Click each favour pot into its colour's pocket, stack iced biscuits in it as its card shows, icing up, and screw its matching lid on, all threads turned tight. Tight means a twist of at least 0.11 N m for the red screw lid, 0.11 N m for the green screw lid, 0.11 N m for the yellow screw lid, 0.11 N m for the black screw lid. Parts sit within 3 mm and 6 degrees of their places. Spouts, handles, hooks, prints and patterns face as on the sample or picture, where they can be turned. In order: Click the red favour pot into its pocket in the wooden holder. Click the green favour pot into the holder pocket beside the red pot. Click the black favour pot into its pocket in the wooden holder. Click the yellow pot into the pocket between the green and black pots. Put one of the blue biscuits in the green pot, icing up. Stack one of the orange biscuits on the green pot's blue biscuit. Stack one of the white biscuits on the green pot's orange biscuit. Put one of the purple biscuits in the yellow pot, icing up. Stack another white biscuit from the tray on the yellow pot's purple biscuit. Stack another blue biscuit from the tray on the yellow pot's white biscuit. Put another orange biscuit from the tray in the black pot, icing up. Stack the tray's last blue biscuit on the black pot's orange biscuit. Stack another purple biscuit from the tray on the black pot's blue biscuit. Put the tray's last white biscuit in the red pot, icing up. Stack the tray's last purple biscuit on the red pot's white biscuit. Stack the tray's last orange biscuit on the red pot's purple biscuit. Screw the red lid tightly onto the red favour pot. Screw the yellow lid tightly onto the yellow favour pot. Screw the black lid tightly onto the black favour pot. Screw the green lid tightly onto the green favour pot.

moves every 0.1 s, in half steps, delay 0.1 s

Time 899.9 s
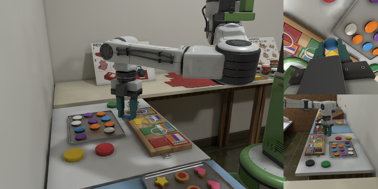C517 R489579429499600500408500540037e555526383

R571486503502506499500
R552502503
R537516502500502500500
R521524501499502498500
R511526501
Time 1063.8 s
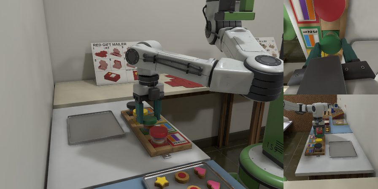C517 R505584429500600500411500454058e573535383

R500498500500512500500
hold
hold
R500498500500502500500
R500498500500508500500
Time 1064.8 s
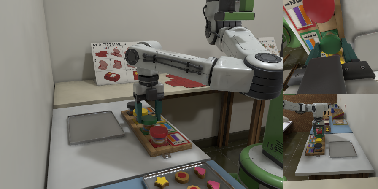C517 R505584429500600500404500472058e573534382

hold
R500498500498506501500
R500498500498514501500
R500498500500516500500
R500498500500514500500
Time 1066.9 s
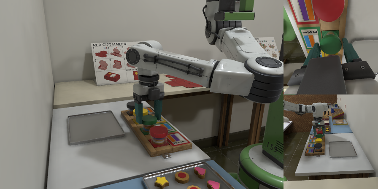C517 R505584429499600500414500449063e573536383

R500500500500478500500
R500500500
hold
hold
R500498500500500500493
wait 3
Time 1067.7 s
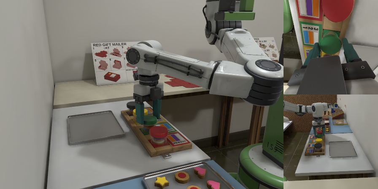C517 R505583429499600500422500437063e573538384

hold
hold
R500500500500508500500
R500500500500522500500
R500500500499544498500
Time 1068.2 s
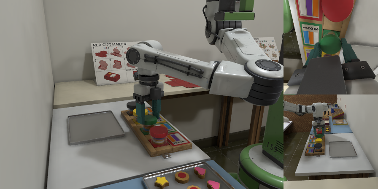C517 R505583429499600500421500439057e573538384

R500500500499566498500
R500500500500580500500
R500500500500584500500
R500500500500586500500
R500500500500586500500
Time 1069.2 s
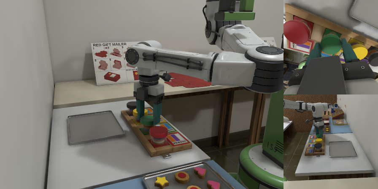C517 R505584429500600500426500567057e573529381

R501500502500584500500
R501500502500584500500
R500500500500586500500
R500500500500586500500
R500500500500584500500
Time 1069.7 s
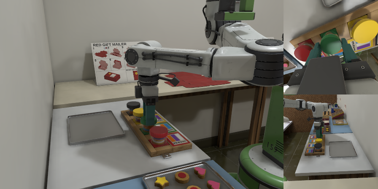C517 R505584429500600501495499600057e572525380

R500500500500584500500
R500500500499586498500
R500500500499586498500
R501500502500586500500e500500500
R501500502500584500500
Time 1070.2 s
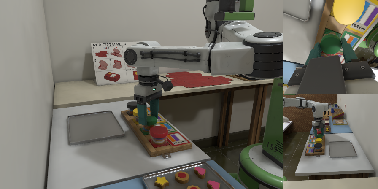C517 R505584429501600500568500574057e571521380

R500500500502584499500e500502500
R500500500502586499500
R500500500500586500500e500502500
R500500500500584500500
R500500500500584500500e498502501
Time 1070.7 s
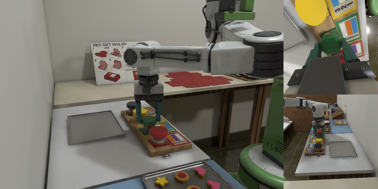C517 R505584429501600500600499504057e571521380

R500500500500586500500
R500500500500586500500e503506500
R500500500500584500500
R500500500500584500500e500500500
R500500500500584500500e500500500
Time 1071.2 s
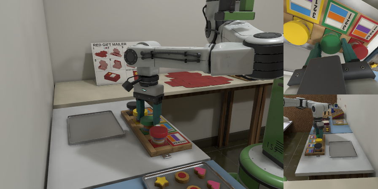C517 R505584429500600500574500432057e571521380

R500500500500574500500
R500498500500558500500e498500501
R500498500500540500500
R500498500500526500500
R500498500500514500500e503506500
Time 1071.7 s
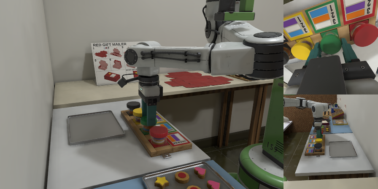C517 R505584429500600500522500403057e571521380

R500498500500506500500
hold
hold
R500498500500502500500
R500498500500510500500
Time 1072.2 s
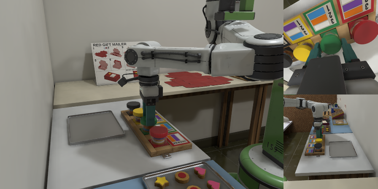C517 R505584429500600500515500401057e571522380

R500498500500516500500
R500498500500516500500
R500498500500512500500
hold
R500498500500502500500
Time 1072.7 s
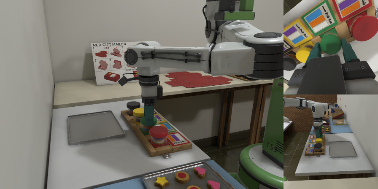C517 R505584429500600500504500400057e571521380

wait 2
R500498500500502500500
R501498502500510500500
R501498502500516500500
R500498500500516500500
R500498500502512499500
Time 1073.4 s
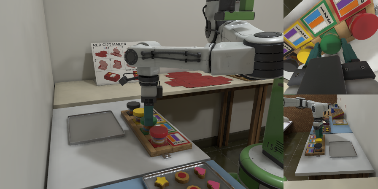C517 R505584429500600500497500400057e571521380

R500498500502508499500
hold
hold
R501498502500500500506
hold
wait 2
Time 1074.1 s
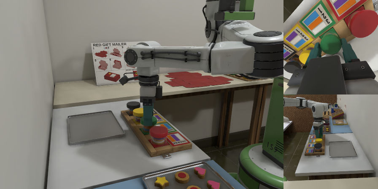C517 R505584429500600500491500400057e571521380

hold
hold
R500500500500498500500
R500500500501486502500
R500500500500470503500
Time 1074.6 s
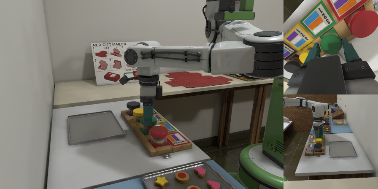C517 R505584429500600500493500400063e571521380

R500500500498448501500
R499500498500426500500
R499498498500406500500
R500498500500394500500
R501500502500390500500
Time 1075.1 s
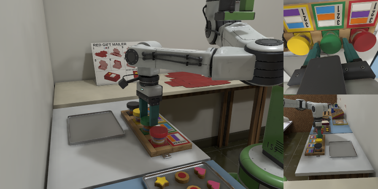C517 R505584429499600500554500416063e572525380

R501500502500390500500
R500500500500390500500
R500500500500390500500
R502500499500390500500e498502501
R500498500500390500500e498490497
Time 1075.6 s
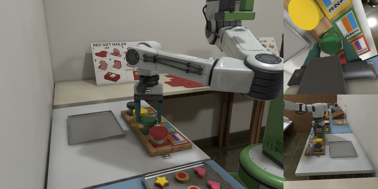C517 R505584429500600500600500502063e573534383

R500498500500388500500
R500500500500388500500e498502501
R500500500500390500500e499494498
R500500500500390500500e498502501
R500500500500388500500e499492498
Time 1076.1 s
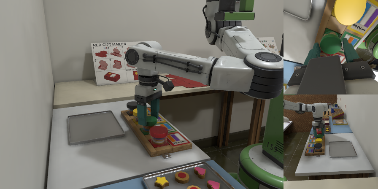C517 R505584429500600500551500586063e573533382

R500498500500388500500e499496498
R501498502500390500500e500510503
R501500502500390500500e500500500
R500500500500390500500e502496499
R500500500500394500500
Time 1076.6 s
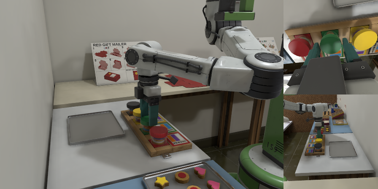C517 R505584429500600500452500588063e573534382

R500500500500414500500e502500499
R500498500500438500500e502482493
R500498500500462500500
R500500500500480500500
R500500500500492500500
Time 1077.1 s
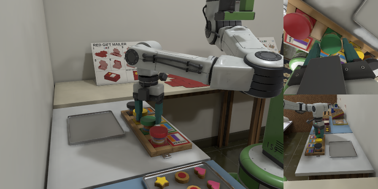C517 R505584429500600500411500545063e573533382

hold
hold
R501500502500500500492
hold
hold
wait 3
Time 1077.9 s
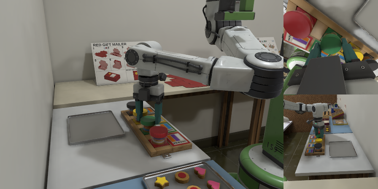C517 R505584429500600500410500543057e573533382

R500498500500502500500
R500498500500514500500
R500498500500528500500
R500500500500550500500
R500500500500572500500
R500500500500584500500
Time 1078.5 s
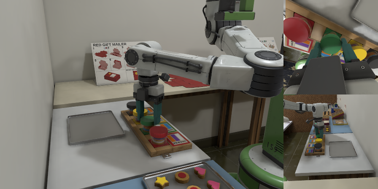C517 R505584429501600500421500561057e572532382

R500500500500586500500
R500500500500584500500
R500500500500584500500
R500500500500586500500
R500500500500586500500
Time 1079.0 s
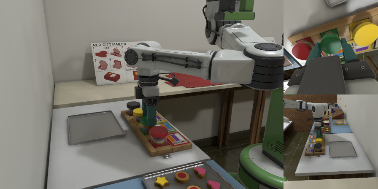C517 R505584429501600500486500599057e572527381

R498500501502584499500
R498500501502584499500
R500498500500586500500
R500498500501586502500
R501498502500586500500
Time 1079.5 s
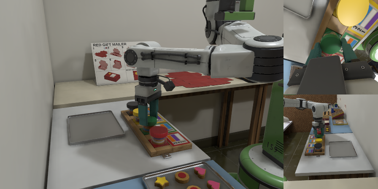C517 R505584429501600499561500580057e571523380

R501498502500584500500
R501498502500584500500e500500500
R501498502500578500500
R500498500500570500500e503504500
R500498500500560500500
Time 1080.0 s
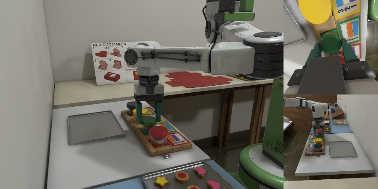C517 R505584429500600499599500515057e571521380

R500498500500552500500
R501498502500548500500e504506499
R501498502500546500500
R501498502502546499500
R500500500500498500500
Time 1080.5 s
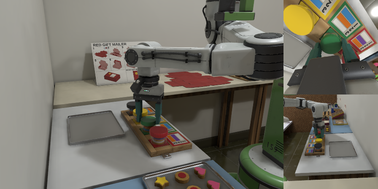C517 R505584429499600499594500467057e571522380

hold
hold
hold
hold
hold
R500500500500510500500
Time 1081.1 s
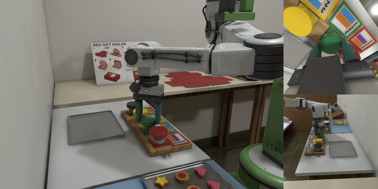C517 R505584429500600499594500467057e571522380

R500500500502522499500
R500500500502528499500
R501500502500526500500
R501498502500518500500
hold
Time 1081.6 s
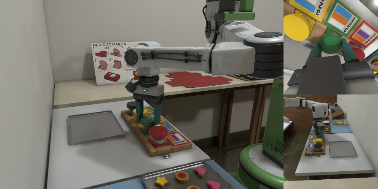C517 R505584429500600500587500450057e571521380

hold
R500498500500502500518
hold
hold
R500498500500500500500
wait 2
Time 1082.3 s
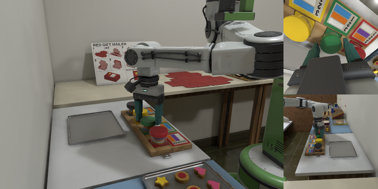C517 R505584429500600500586500448071e571521380

hold
R501488502e501510502
R501472502e503508500
R503462500e501506502
R506460501e503500500
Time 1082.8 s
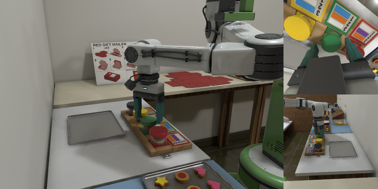C517 R505582429500600500586500448075e572522380

R511462504e504494499
R518466507e506496501
R525472509e513504500
R531476511
R542478515
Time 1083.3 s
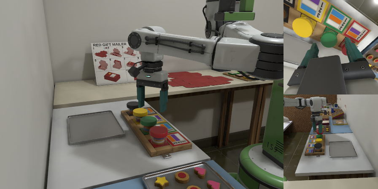C517 R509572430500600500586500448075e574522380

R549480518
R548482516
R539486515
R526492510
hold
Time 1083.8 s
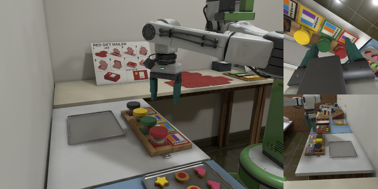C517 R520567434499600500586500448075e581521380

hold
hold
hold
hold
hold
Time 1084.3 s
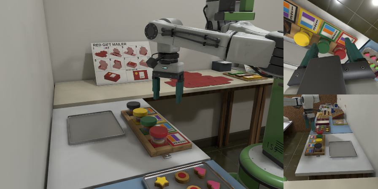C517 R522567435500600500586500448075e582521380

hold
hold
hold
hold
hold
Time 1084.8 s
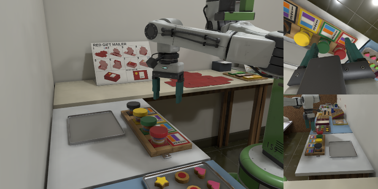C517 R521567435500600500586500448075e582521380

done
